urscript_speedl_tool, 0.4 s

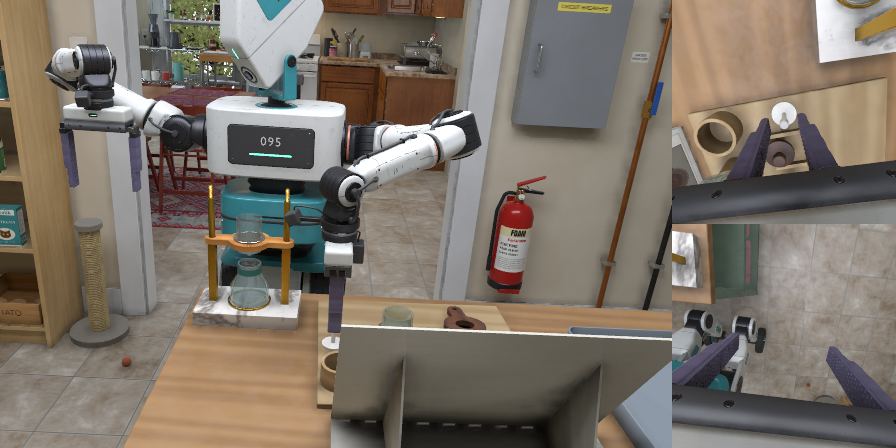R -485 376 1171, 0 100 0, -100 0 6, 128. L 26 538 914, 0 100 0, 1 0 100, 40. Base. Camera 608, 2 36 93, 100 -5 0

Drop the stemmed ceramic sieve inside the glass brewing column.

speedl(in_tool([0.000, 0.000, 0.000, 0.00, 0.00, 0.00]), a=5) # right
rq_move(0) # right
speedl(in_tool([0.000, 0.000, 0.000, 0.00, 0.00, 0.00]), a=5) # left
rq_move(241) # left
set_base([0.000, 0.000, 0.000])
